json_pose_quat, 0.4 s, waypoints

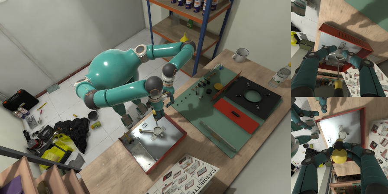R 529 -2 271, -2 -4 -100, 100 -10 -1, 22, tips 0 -21 144, 12 17 146, -12 20 146. L 473 101 167, 17 -31 -93, 90 44 2, 42, tips 0 15 146, 12 -15 147, -12 -74 146. Base. Camera 836 -185 972, -50 24 -83, 60 79 -13
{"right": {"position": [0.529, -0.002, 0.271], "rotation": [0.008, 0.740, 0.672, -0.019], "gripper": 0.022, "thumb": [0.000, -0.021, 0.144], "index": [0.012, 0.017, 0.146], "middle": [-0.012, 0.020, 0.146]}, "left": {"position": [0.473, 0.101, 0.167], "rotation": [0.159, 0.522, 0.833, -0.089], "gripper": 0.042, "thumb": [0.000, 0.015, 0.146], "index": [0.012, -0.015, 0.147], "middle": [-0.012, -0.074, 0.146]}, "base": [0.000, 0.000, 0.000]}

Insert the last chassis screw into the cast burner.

{"right": {"position": [0.542, 0.028, 0.262], "rotation": [0.013, 0.626, 0.780, -0.004], "gripper": 0.008, "thumb": [0.000, 0.014, 0.125], "index": [0.012, -0.014, 0.130], "middle": [-0.012, -0.013, 0.128]}, "left": {"rotation": [0.159, 0.522, 0.833, -0.090], "gripper": 0.043, "index": [0.012, -0.014, 0.147]}}
